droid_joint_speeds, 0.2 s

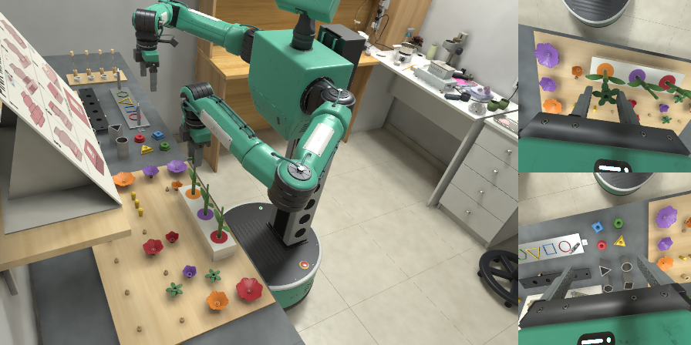R joints 95 57 -80 118 -80 102 -117, 496 -265 267, 0 0 -100, 2 100 0, 110. L joints 86 40 -79 119 92 -100 78, 483 138 204, -1 1 -100, 0 100 1, 42. Torso joints 612. Base. Camera 880 1002 922, -47 -63 -62, -86 50 15

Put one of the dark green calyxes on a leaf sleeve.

[0.00, 0.00, 0.00, 0.00, 0.00, 0.00, 0.00, 0.00, -0.06, 0.01, -0.03, 0.03, -0.07, 0.04, 0.00, 0.62, 0.001, 0.000, 0.000, 0.00]
